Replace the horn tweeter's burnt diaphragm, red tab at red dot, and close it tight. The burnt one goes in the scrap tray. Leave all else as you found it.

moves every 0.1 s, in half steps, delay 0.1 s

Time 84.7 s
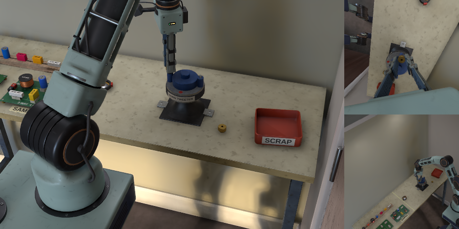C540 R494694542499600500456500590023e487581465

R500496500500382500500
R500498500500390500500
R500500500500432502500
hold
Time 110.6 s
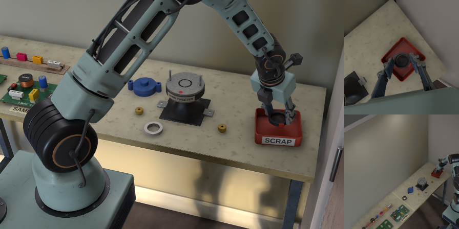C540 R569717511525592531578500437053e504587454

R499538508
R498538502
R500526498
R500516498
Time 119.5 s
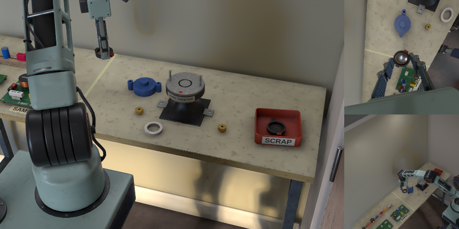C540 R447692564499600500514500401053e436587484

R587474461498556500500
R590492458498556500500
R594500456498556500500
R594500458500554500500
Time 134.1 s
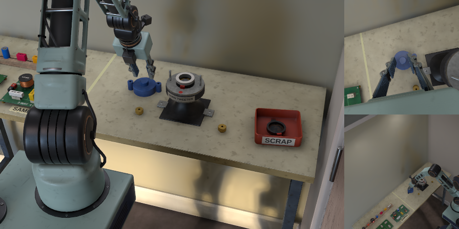C540 R472719563511591540596500473040e451586483

R500522500
R500512498500500500500
hold
R500500500
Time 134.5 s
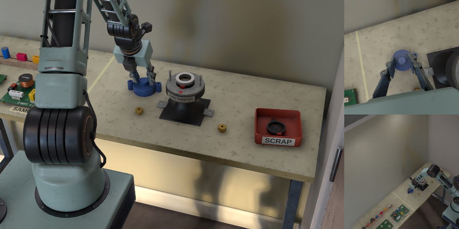C540 R472722563511591541596501472040e452588485

hold
R500500500500500500480
hold
hold
hold
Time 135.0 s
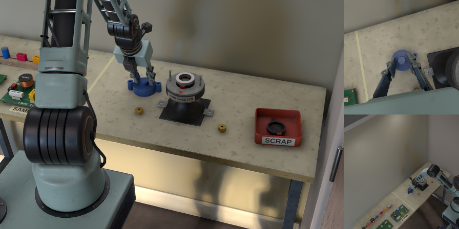C540 R472722563511591541596500472026e452588485

hold
hold
R500500500500500500491
hold
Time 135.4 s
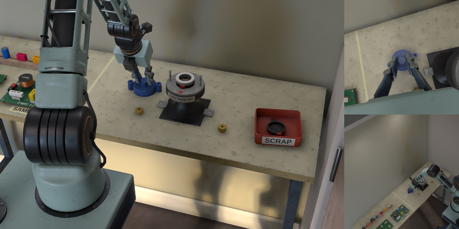C540 R472722563511591541596501472026e452588485

hold
hold
hold
R500486500
R500468500
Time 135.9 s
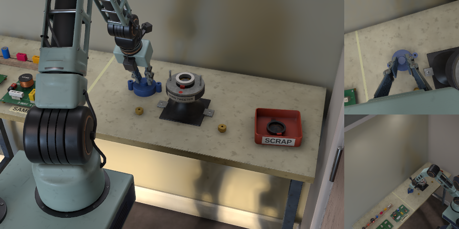C540 R472722563511591541596501472026e452587484

R500440500500502500500
R502418498500506500500
R507404493500506500500
R512398490500506500500
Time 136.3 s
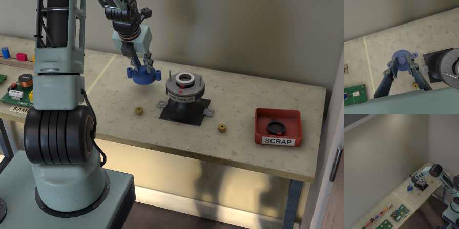C540 R473705563512591541595501469026e448578475

R523400481498508500500
R533408473498508500500
R551430460500506500500
R567452446500506500500
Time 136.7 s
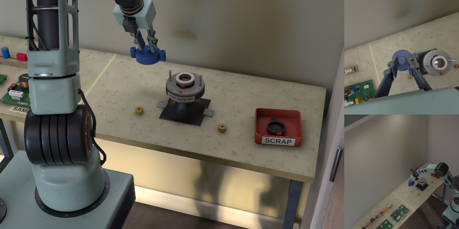C540 R480686557515591540593500465026e448569463

R576478439500508500500
R579494438500508500500
R579504438500506498500
R570506444498506500500
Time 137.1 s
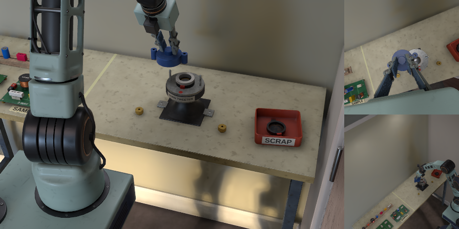C540 R497683544517590539592501460026e455565454

R547514461498504500500
R523520481
R509518493
hold
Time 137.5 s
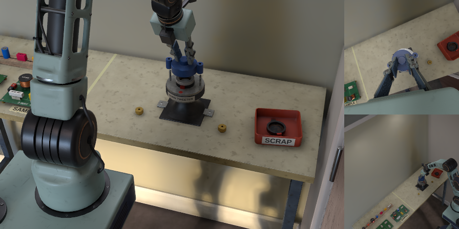C540 R504687538517591538591500458026e459565453

R500500500500502500500
hold
hold
hold
R500504500
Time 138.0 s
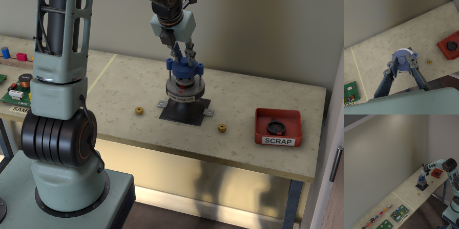C540 R504687538518591538591500458026e459565454

R500508502
R500510502
R500510500
R500512498
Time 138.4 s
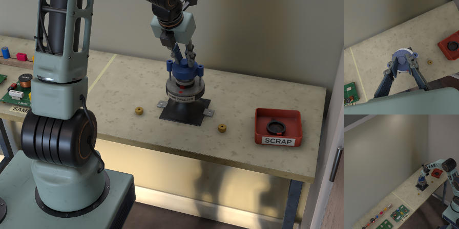C540 R504689538518591538591500458026e460566455

R500512500
R500510500
R500510500
R500510500
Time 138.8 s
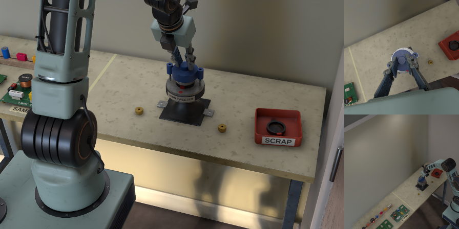C540 R504691538518591538591500458026e460567456

R500510500
R500510500
R500512500
R500510500
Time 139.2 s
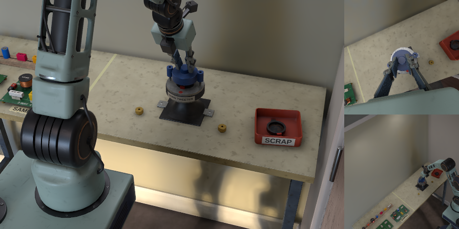C540 R504694538518591538591500458026e461567457

R500510500
R500510500
R500510500
R500510500
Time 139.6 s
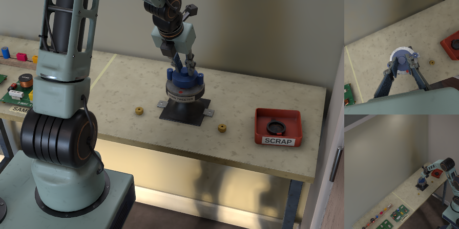C540 R504696538518591538591500458026e462568459

R500510500
R500510500
R500510500
hold
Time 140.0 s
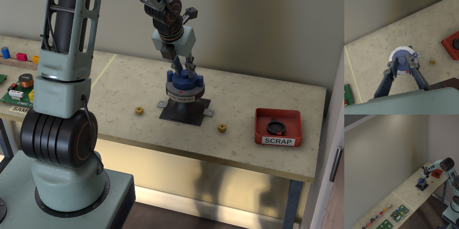C540 R504697538518591538590500457026e463569460

R500500500
hold
hold
hold
hold
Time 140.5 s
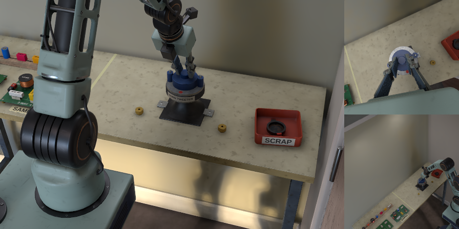C540 R504697538518591538591500458026e463569459

hold
R500500500500500500513
hold
hold
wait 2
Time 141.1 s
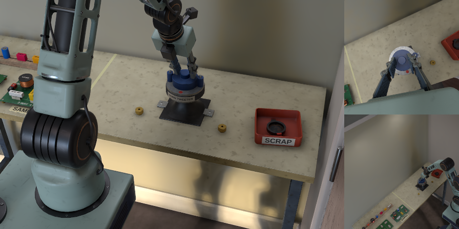C540 R504697538518591538591500458039e463569459

hold
R498480500500500500506
R494460499498498500500
R468458499490486498500
R438470496478470497500
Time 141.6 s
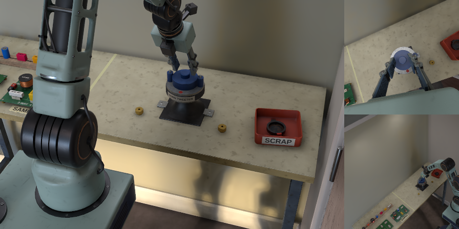C540 R503692538517591538591500459045e459566456

R412484492472460496500
R402498492472456498500
R402520491472454500500
R410542494471454502500
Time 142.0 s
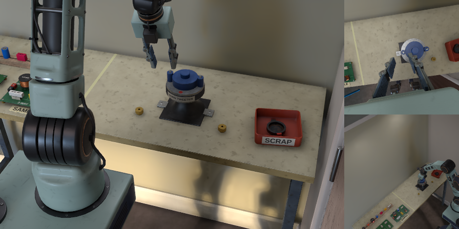C540 R484689536510597523599492490045e453566457

R432566495473454504500
R452586496475454506500
R476592496479460507500
R490588498485470508500
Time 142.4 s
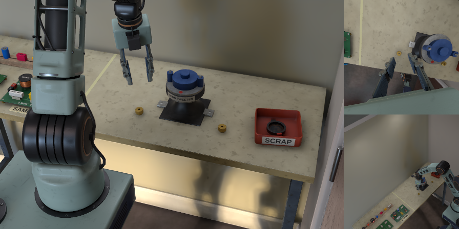C540 R471702535504600507598495521045e454572467

R498566500493484505500
R500546500498494502500
R500520500
hold
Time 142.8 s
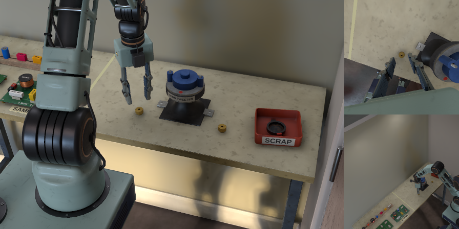C540 R470718535500600499593500536045e458582478

hold
R500500500
R500502500500500500492
R500514500
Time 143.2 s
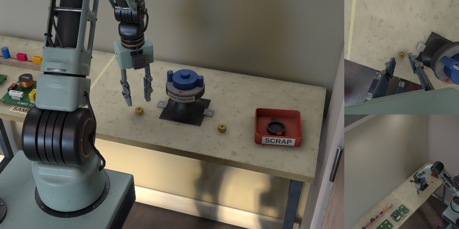C540 R470718535500600500593500536045e458582478

R502526500
R502532500
R500532500
R500528500
